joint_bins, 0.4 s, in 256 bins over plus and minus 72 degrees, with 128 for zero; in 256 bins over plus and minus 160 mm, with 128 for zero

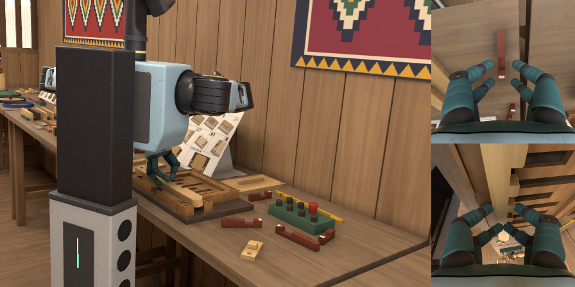R joints 85 -4 -108 111 -86 98 -36, 218 -12 876, -6 -45 -89, 89 -43 16, 30, tips 19 -22 131, 19 24 131, -19 8 127, -19 -8 126. L joints 76 67 -89 64 -90 77 54, 499 521 865, 0 0 -100, 55 83 0, 29, tips 19 22 131, 19 -23 131, -19 -23 131, -19 22 131. Torso joints 696. Base. Camera -945 -774 1313, 87 44 -22, 47 -88 6

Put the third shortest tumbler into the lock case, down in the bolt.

124 134 127 125 128 123 116 34 128 126 128 128 129 129 128 131 129 128 126 128 122 127 127 127 129 121 128 66 128 128 128 128 128 128 128 128 128 128 128 128 128 128 128 128
